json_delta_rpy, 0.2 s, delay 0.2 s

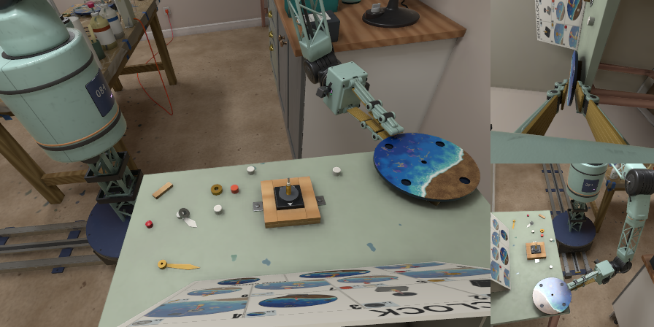R 951 -316 34, 28 -96 -7, -2 7 -100, 22. Camera 631 -840 493, -5 71 -70, 99 -3 -11

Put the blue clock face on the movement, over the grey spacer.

{"arm": {"position": {"x": 1.4, "y": -3.7, "z": 0.8}, "rotation": {"roll": -1.4, "pitch": -0.4, "yaw": -0.3}}}
